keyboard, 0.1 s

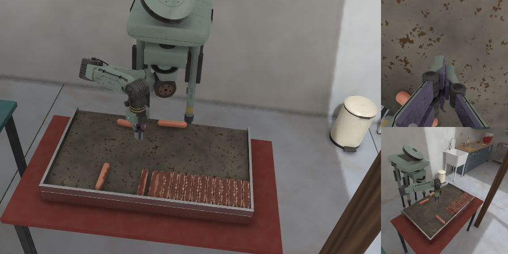R -121 1181 1209, 0 100 -1, -77 0 -63, 0. Base. Camera 1284, 6 68 73, 100 -9 0

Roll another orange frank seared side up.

> a4 w18 q4
